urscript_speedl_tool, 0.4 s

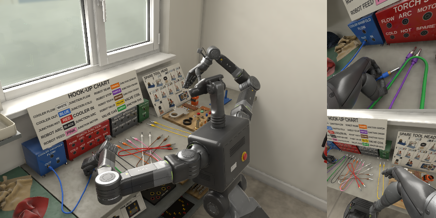R 184 643 1507, -15 79 -60, -70 34 63, 96, tips 15 -12 123, 21 106 124, 4 106 125, -13 107 122, -28 104 102. L -345 977 1126, 0 97 22, 100 0 -2, 8, tips 17 -30 106, 18 -64 107, 6 -43 74, -10 -40 66, -21 -39 60. Base. Camera 974, 1 47 88, 100 -2 0

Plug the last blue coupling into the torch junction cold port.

speedl(in_tool([0.000, 0.000, 0.000, 0.00, 0.00, 0.00]), a=5) # right
rq_move(0) # right
set_thumb([0.000, 0.000, 0.000]) # right
set_index([0.000, 0.000, 0.000]) # right
set_middle([0.000, 0.000, 0.000]) # right
set_ring([0.000, 0.000, 0.000]) # right
set_little([0.000, 0.000, 0.000]) # right
speedl(in_tool([0.000, 0.001, -0.005, 0.00, 0.00, 0.00]), a=5) # left
rq_move(240) # left
set_thumb([0.000, -0.009, 0.001]) # left
set_index([0.002, 0.007, 0.001]) # left
set_middle([0.000, 0.000, 0.000]) # left
set_ring([0.000, 0.000, 0.000]) # left
set_little([0.000, 0.000, 0.000]) # left
set_base([0.000, 0.000, 0.000])
